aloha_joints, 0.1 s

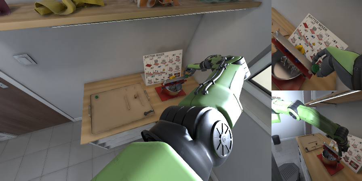R joints -53 88 34 50 97, 254 -765 196, 1 1 -100, 98 -20 0, 3, tips -2 35 124, 31 60 125, 7 45 70, -10 42 61. Torso joints 792. Base. Head -41 53. Camera 106 -49 739, 46 -40 -80, -65 -76 0
[-0.923, 1.529, 0.585, 0.875, 1.699, 0.03, -0.002, 0.035, 0.124, 0.031, 0.060, 0.125, 0.007, 0.045, 0.070, -0.010, 0.042, 0.061, 0.792, 0.000, 0.000, 0.000, -0.713, 0.919]

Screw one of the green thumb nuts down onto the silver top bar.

[-0.923, 1.528, 0.586, 0.873, 1.699, 0.00, 0.011, 0.046, 0.123, 0.024, 0.048, 0.120, 0.007, 0.045, 0.070, -0.010, 0.042, 0.061, 0.792, 0.000, 0.000, 0.000, -0.711, 0.919]
